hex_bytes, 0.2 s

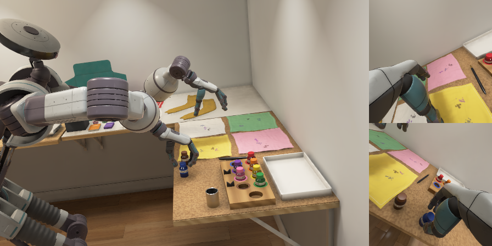R -96 694 1422, 0 100 1, 100 0 1, 42, tips 22 27 153, 30 89 155, 6 89 154. L 52 572 1698, 0 100 0, -97 0 -23, 119, tips 22 14 152, 30 -130 154, 6 -130 154. Base. Camera 759, -4 34 94, 99 13 0

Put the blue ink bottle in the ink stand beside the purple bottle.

8017FC82D800800800A67800800800800800800800800800800800800800800800000800800800800800800800800800800800800
